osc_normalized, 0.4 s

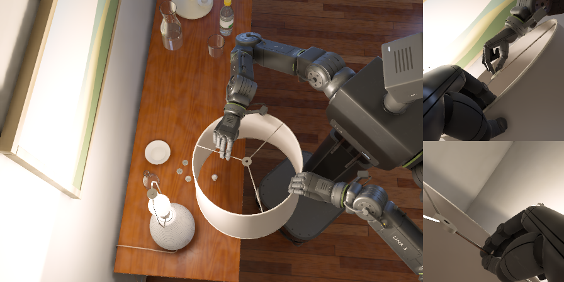R 475 -214 506, 56 43 -71, 67 26 69, 0, tips 13 38 102, 20 45 104, 5 44 103, -9 36 47, -18 35 42. L 381 -17 524, 18 -38 -91, -38 82 -42, 1, tips 13 -33 103, 18 -48 105, 3 -46 104, -11 -51 102, -23 -60 91. Camera 743 23 1554, -24 -27 -93, -76 65 1

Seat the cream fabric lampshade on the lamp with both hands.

[0.016, 0.084, 0.458, -0.019, -0.010, 0.017, 1.00, 0.000, 0.000, 0.000, 0.000, 0.000, 0.000, 0.000, 0.000, 0.000, 0.000, 0.000, 0.000, 0.000, 0.000, 0.000, 0.005, 0.077, 0.438, -0.019, -0.017, 0.018, 1.00, 0.000, 0.000, 0.000, 0.000, 0.000, 0.000, 0.000, 0.000, 0.000, 0.000, 0.000, 0.000, 0.000, 0.000, 0.000]
